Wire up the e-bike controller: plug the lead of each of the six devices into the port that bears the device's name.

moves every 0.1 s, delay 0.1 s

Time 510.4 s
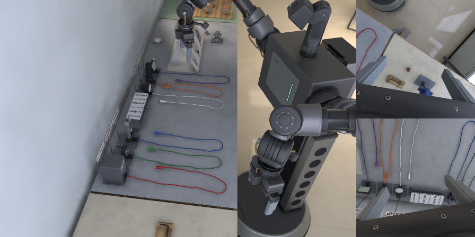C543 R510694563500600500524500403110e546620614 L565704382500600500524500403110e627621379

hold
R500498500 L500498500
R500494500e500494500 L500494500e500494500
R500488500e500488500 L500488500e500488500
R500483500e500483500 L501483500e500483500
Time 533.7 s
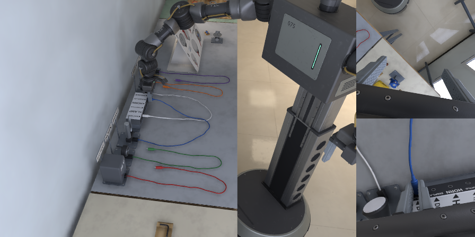C543 R465763563500600501488501401012e505662594 L607658367499600500550500413110e666574381

R499499500
R501500500499500500500
hold
hold
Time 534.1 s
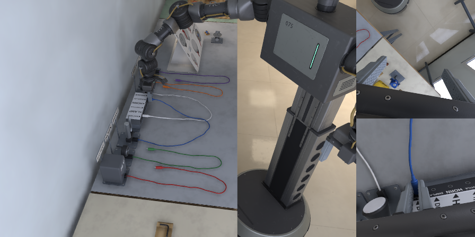C543 R465763563500600500488500401012e505661595 L605658367500600500550500413110e666574381

hold
hold
R501500500500500500510
R501500500500500500509
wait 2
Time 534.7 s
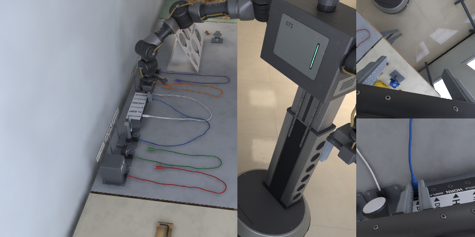C543 R465763563500600500488500401013e505661596 L605658367500600500550500413110e666574381

hold
R500499500
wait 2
R500500500
R500499500
R502491500
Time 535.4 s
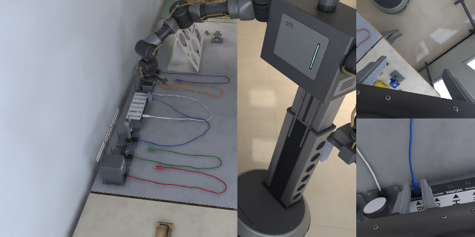C543 R465763563500600500488500401021e505661596 L605658367500600500550500413110e666574381

R504483502
R509482515500501500500e505485521
R515486531500502500500
R518493542500503500500
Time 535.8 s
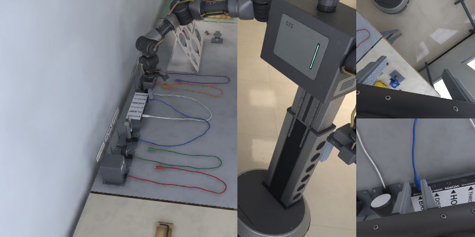C543 R467758566500600500487500401021e506657601 L605658367500600500550500413110e666574381

R519498547500504500500
R519501549500504500500
R519502548500504499500
R518505546500503499500
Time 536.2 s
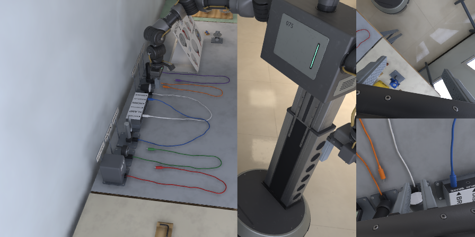C543 R475756585499600500482500402021e515654618 L605658367500600500550500413110e666574381

R517509542500503500500
R513513530
R508514517500501500500
R503510508
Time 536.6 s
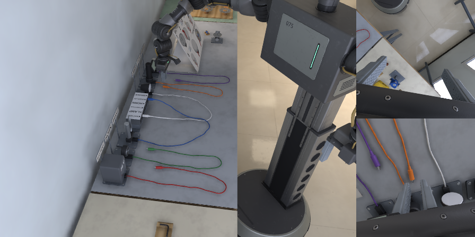C543 R482760603500600500478500402021e523652628 L605658367500600500550500413110e666574381

hold
hold
hold
hold
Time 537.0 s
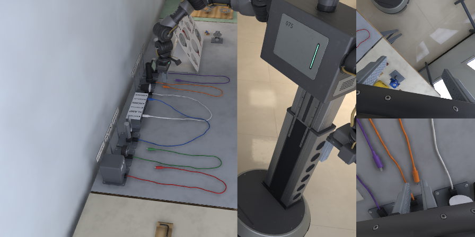C543 R482763605500600500478500403021e523653628 L605658367500600500550500413110e666574381

hold
R500508499500501500500
R500516499500502500500
R501522499500502500500
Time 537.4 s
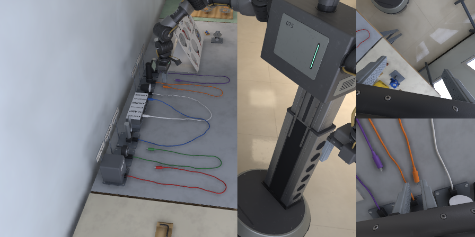C543 R482764605500600500477500403021e523654628 L605658367500600500550500413110e666574381

R501525499500502500500e493512489
R500522500
R499514500
R501506500
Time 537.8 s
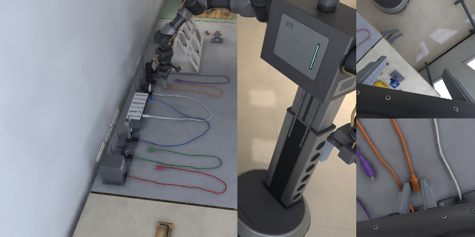C543 R483773604500600500475500403021e520659623 L605658367500600500550500413110e666575381

R501501500
hold
R500500500500500500480
hold
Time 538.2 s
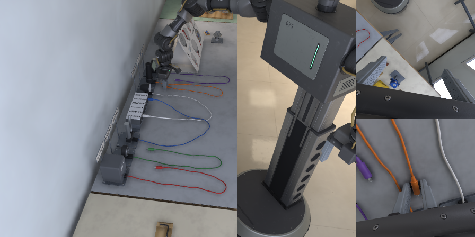C543 R483775604500600500475500403021e520660623 L605658367500600500550500413110e666574381

hold
hold
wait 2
R499491498
R499481496
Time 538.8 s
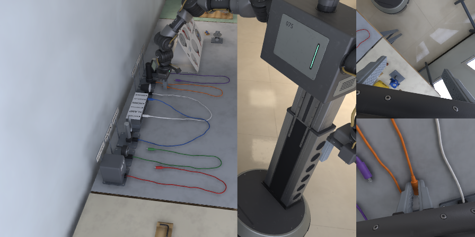C543 R483775604500600500475500403012e520660623 L605658367500600500550500413110e666575381

R498469490
R496461482500499500500
R494466470500498500500
R492476460500497500500
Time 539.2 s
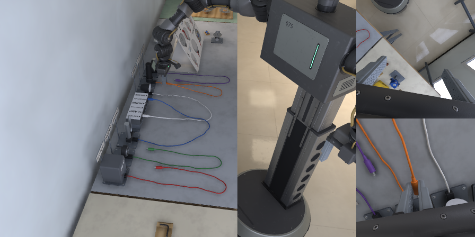C543 R482763600500600500475500403012e521654626 L605658367500600500550500413110e666574381

R490489453500497499500
R489497450500497499500
R488500449500497500500e477506465
R489500450500496500500
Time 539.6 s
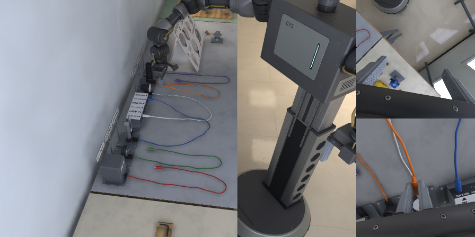C543 R478757581500600500479500402012e515655617 L605658367500600500550500413110e666574381

R490500450500496500500
R490500450500497500500
R490500449500497500500
R489501451
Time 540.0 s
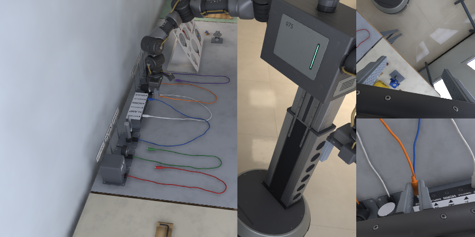C543 R474757559500600500484500401012e506658600 L605658367500600500550500413110e666575381

R489505456500498501500
R489511464
R491515480
R494516494
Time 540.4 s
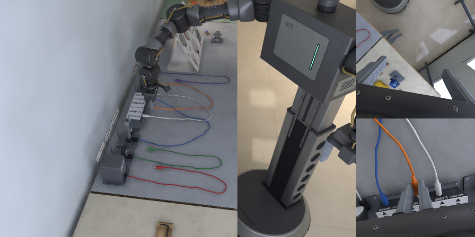C543 R469759540500600500487500401012e502661583 L605658367500600500550500413110e666575381

R497511501
hold
hold
hold
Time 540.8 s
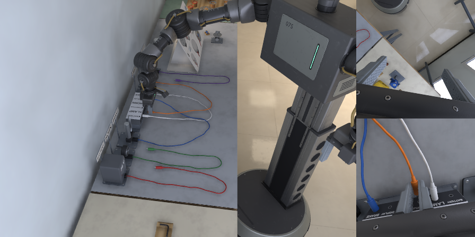C543 R468764539500600500487500401012e502664579 L605658367500600500550500413110e666575381

hold
hold
R497500501
R494500501
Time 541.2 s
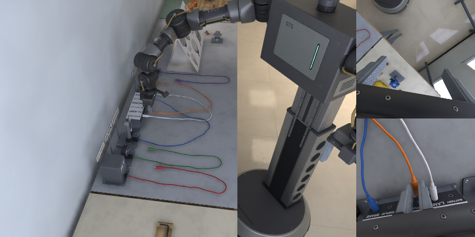C543 R468764539500600500487500401012e502664579 L605658367500600500550500413110e666575381

R493500501
R493500501
R492499501e497496492
R491499501
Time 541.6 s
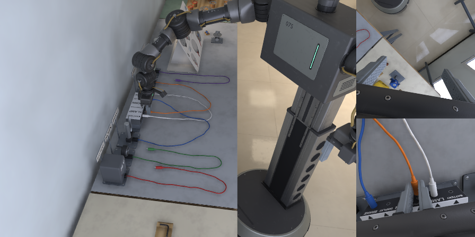C543 R465764539500600500487500401012e502664577 L605658367500600500550500413110e666575381

R489500501500500501500
R487500502500500503500
R485500502
R484500502500500504500
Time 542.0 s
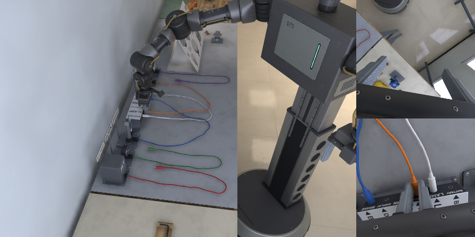C543 R462764539500600500488500401012e501664574 L606658367500600500550500413110e666574381

R483500502
R485500502
R490500501500500503500
R496500500500500501500
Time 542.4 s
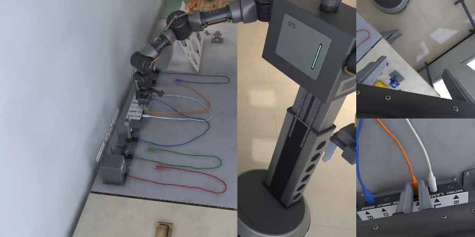C543 R462764539500600500488500401012e501664573 L607658367499600500550500413110e666574381

R499500500
R501500500500500500500
hold
R501500499
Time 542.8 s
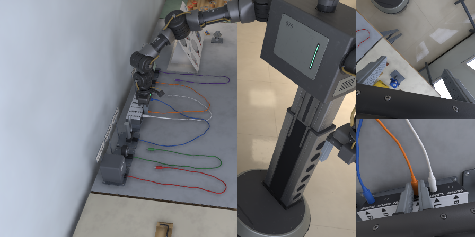C543 R462764539500600500488500401012e501663575 L605658367500600500550500413110e666574381

hold
hold
R501500499499500500510
R501500499499500500509
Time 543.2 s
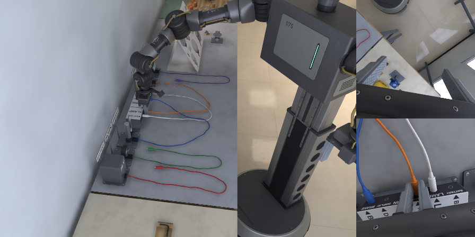C543 R462764539500600500488500401012e501663575 L605658367500600500550500413110e666574381

hold
hold
hold
R500500501
hold
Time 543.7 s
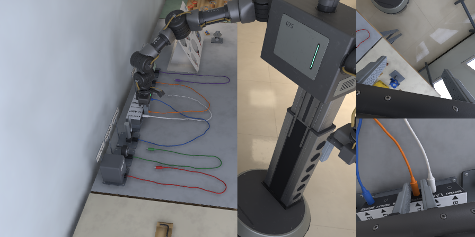C543 R463764539500600500488500401021e501664575 L605658367500600500550500413110e666574381

hold
hold
R502492500
R503484497
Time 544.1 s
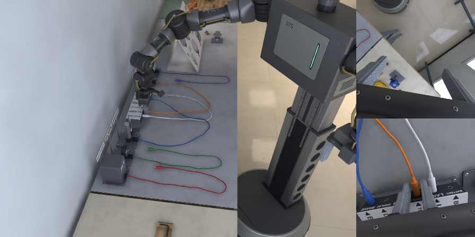C543 R463763539500600500488500401021e501663575 L605658367500600500550500413110e666574381

R504481485
R506484471501499501500
R506492459501498503500
R506498452500497504500
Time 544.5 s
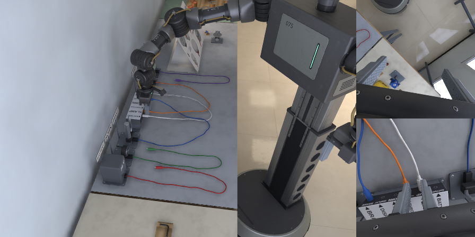C543 R465756531499600500489500401021e500660574 L605658368500600500550500413110e666574381

R505500450500497504500e499501463
R505500451501497504500e500499458
R505500451501497504500
R506502452500497505500
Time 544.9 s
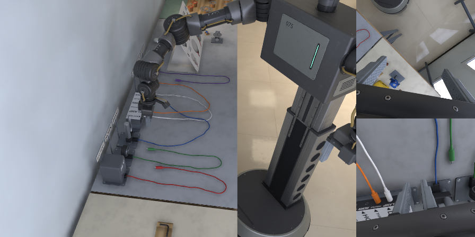C543 R468757510493600501493500400021e500661558 L605658367500600500550500413110e666574381

R505505454500497505500
R505509457500497503500
R504512468500498502500
R502513481500499502500
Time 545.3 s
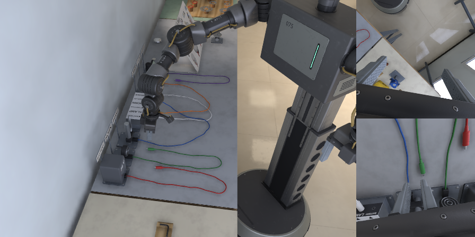C543 R470759490487599500498500400021e504664540 L605658367500600500550500413110e666574381

R501508493
R500502499
hold
hold
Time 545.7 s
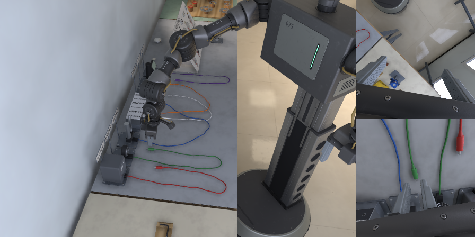C543 R470762487486599500498500400021e507666534 L605658367500600500550500413110e666574381

R501507500
R501516499500501500500
R501523499
R500525500500501500500
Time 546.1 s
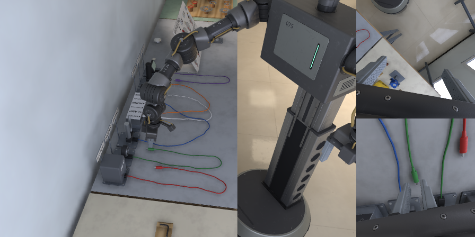C543 R471767487486599501497500400021e508668533 L605658367500600500550500413110e666574381

R501522501500501500500
R500514500
R500506500
R500501500
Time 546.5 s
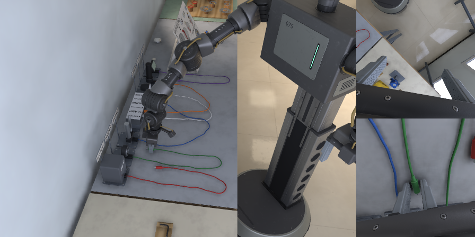C543 R471775487486599501496500400021e513674528 L605658367500600500550500413110e666574381

hold
R500500500500500500480
hold
hold
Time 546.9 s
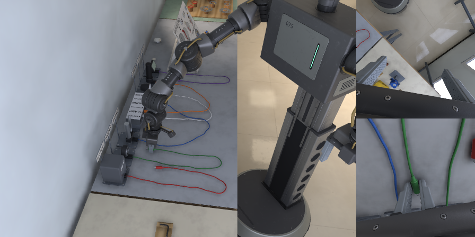C543 R471775487486599501496500400013e513674528 L605658367500600500550500413110e666574381

hold
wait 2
R500490502
R500480505
R499468512
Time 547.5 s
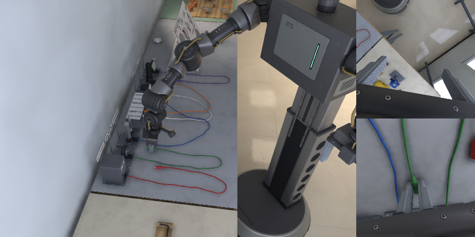C543 R471773487486599501496500400012e512674529 L605658367500600500550500413110e666575381

R500462521500501499500
R500465534500502500500
R501477545500502500500e485484553
R501490552500502499500e490489554
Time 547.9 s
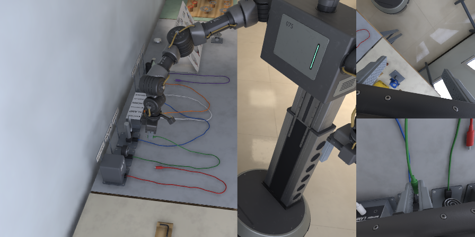C543 R471759496486599501495500400012e503665546 L605658367500600500550500413110e666575381

R501498554500503499500
R500500554
R500500553500502500500
R501500553500502500500
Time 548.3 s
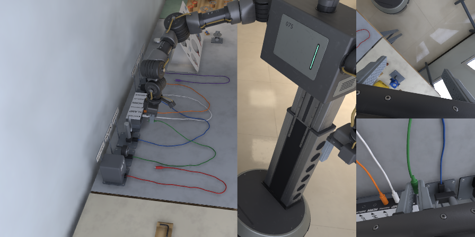C543 R470756518486599501492500400012e500662569 L605658367500600500550500413110e666575381

R501501553500502499500
R499505548500502499500e508495538
R498511539
R496516524
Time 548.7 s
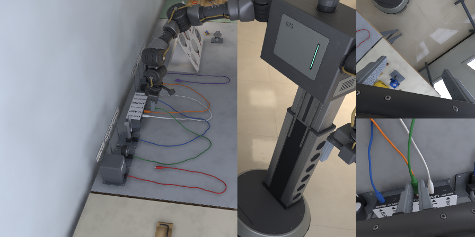C543 R470757540487599501489500401012e503661588 L605658367500600500550500413110e666575381

R495517508
R497510500
hold
R500500500
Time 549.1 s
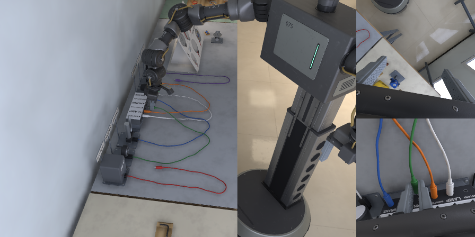C543 R468763547487599502488500401012e504663591 L605658367500600500550500413110e666575381

hold
hold
R496500500
R493500500
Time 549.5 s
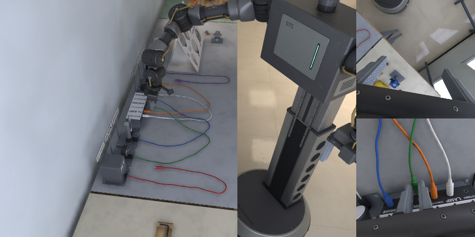C543 R468763547487599502488500401012e504663591 L605658367500600500550500413110e666575381

R492499500
R493499501500501501500
R492499502
R491500502
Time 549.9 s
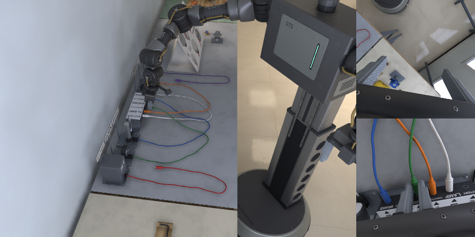C543 R465763547486599502488500401012e504663590 L605658367500600500550500413110e666575381

R489500502500500501500
R487500502501500503500
R484500502501500504500
R483500502500500504500
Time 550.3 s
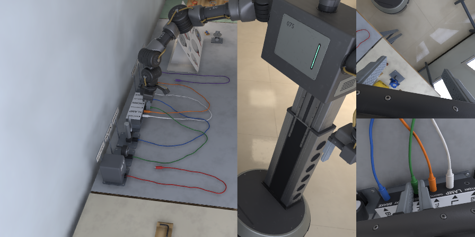C543 R463763547486599502488500401012e504664588 L606658367499600500550500413110e666575381

R483500502
R485500502
R490500502500501503500
R496500501500501501500
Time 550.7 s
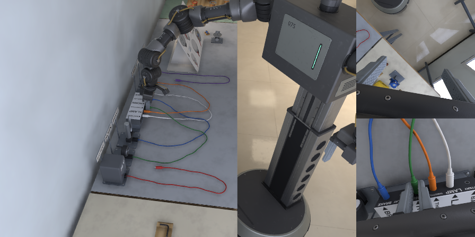C543 R463763547486599502488500401012e504664587 L607658367499600500550500413110e666575381

R499500500
R501500500500500500500
hold
hold
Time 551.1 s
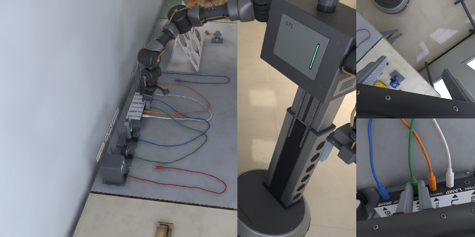C543 R463763547486599502488500401012e504664588 L605658367500600500550500413110e666575381

hold
hold
R501500499499500500510
R501500500499500500509
R501500500500500500500
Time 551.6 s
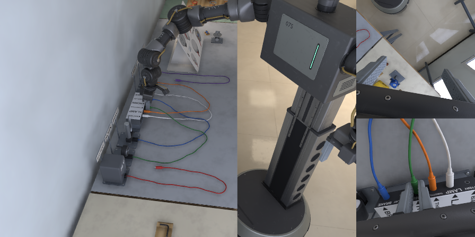C543 R463763547486599502488500401012e504664589 L605658367500600500550500413110e666575381

hold
hold
hold
hold
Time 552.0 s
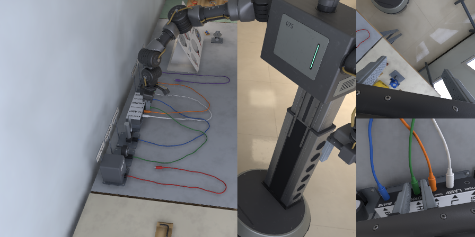C543 R463763547486599502488500401021e504664589 L605658367500600500550500413110e666575381

hold
R502490500
R505482502
R511481515e503485522
R518487531
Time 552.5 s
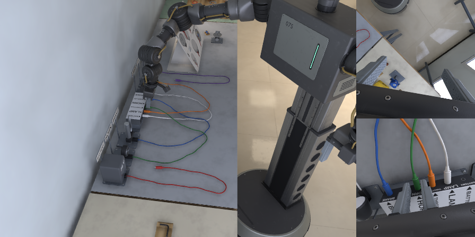C543 R465759548486599502488500401021e504662591 L605658367500600500550500413110e666575381

R522493542
R524498547500501500500
R524500548
R524500547500501499500
